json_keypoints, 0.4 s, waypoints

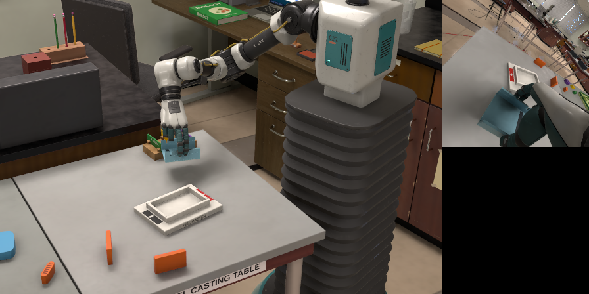R 417 -311 88, 0 1 -100, 57 82 1, 76, tips 15 1 125, 24 91 125, 6 92 125, -10 41 57, -22 41 51. Base. Camera 1667 967 1058, -66 -58 -48, -67 74 1
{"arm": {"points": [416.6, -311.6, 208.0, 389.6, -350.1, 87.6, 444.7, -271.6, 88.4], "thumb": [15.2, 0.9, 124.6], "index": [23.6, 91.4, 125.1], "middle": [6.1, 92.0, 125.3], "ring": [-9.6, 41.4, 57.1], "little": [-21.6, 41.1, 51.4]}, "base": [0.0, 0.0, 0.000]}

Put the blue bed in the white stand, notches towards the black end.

{"arm": {"points": [484.9, -250.2, 231.0, 469.7, -281.1, 109.1, 502.3, -207.0, 113.2], "thumb": [16.2, 14.1, 125.2], "index": [23.7, 84.7, 125.8], "middle": [6.1, 87.1, 125.3], "ring": [-10.6, 42.1, 56.3], "little": [-20.7, 39.7, 52.5]}, "base": [-0.6, -0.1, 0.000]}
